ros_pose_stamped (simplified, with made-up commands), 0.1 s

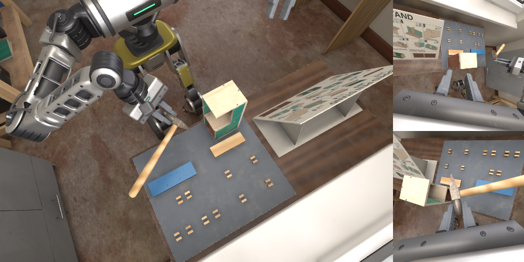R 430 -118 288, 35 32 -88, 35 -92 -19, 17. L 426 222 441, 30 -45 -84, -35 -87 34, 30. Base. Camera 686 -160 806, -32 15 -94, 56 83 -6
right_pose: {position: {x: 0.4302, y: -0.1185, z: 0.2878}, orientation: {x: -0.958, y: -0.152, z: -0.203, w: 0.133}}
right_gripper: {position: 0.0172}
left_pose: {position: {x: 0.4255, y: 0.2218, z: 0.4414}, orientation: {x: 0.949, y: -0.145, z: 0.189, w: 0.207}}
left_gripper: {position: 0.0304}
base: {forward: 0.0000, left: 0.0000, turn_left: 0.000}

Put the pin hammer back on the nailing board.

right_pose: {position: {x: 0.4188, y: -0.1221, z: 0.2817}, orientation: {x: -0.988, y: -0.067, z: -0.121, w: 0.075}}
right_gripper: {position: 0.0002}
left_pose: {position: {x: 0.4216, y: 0.2416, z: 0.4464}, orientation: {x: 0.950, y: -0.145, z: 0.187, w: 0.205}}
